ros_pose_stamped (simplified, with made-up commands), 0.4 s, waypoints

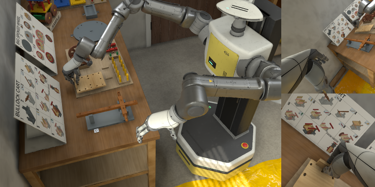R 825 -332 57, -3 0 -100, 98 -18 -3, 0, tips 17 39 134, 18 58 136, 7 47 77, -11 43 69. L 688 320 293, 0 0 -100, -86 52 0, 104, tips 9 10 133, 25 -112 135, 7 -113 135, -11 -113 131. Base. Camera 996 826 1174, -29 -60 -74, -88 47 -3
right_pose: {position: {x: 0.8252, y: -0.3324, z: 0.0569}, orientation: {x: -0.768, y: -0.640, z: 0.013, w: 0.011}}
right_gripper: {position: 0.0000}
right_thumb: {thumb_x: 0.0167, thumb_y: 0.0394, thumb_z: 0.1345}
right_index: {index_x: 0.0177, index_y: 0.0578, index_z: 0.1360}
right_middle: {middle_x: 0.0071, middle_y: 0.0473, middle_z: 0.0771}
right_ring: {ring_x: -0.0110, ring_y: 0.0434, ring_z: 0.0689}
left_pose: {position: {x: 0.6884, y: 0.3203, z: 0.2929}, orientation: {x: -0.492, y: 0.871, z: 0.000, w: 0.002}}
left_gripper: {position: 0.1037}
left_thumb: {thumb_x: 0.0088, thumb_y: 0.0100, thumb_z: 0.1331}
left_index: {index_x: 0.0249, index_y: -0.1124, index_z: 0.1349}
left_middle: {middle_x: 0.0065, middle_y: -0.1126, middle_z: 0.1353}
left_ring: {ring_x: -0.0113, ring_y: -0.1132, ring_z: 0.1313}
base: {forward: 0.0000, left: 0.0000, turn_left: 0.000}

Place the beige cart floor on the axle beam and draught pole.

right_pose: {position: {x: 0.8239, y: -0.3256, z: 0.0784}, orientation: {x: -0.771, y: -0.637, z: 0.008, w: 0.010}}
right_thumb: {thumb_x: 0.0229, thumb_y: 0.0816, thumb_z: 0.1131}
right_index: {index_x: 0.0257, index_y: 0.0198, index_z: 0.1129}
right_middle: {middle_x: 0.0071, middle_y: 0.0473, middle_z: 0.0726}
right_ring: {ring_x: -0.0110, ring_y: 0.0445, ring_z: 0.0641}
left_pose: {position: {x: 0.6883, y: 0.3208, z: 0.2928}, orientation: {x: -0.491, y: 0.871, z: 0.000, w: 0.001}}
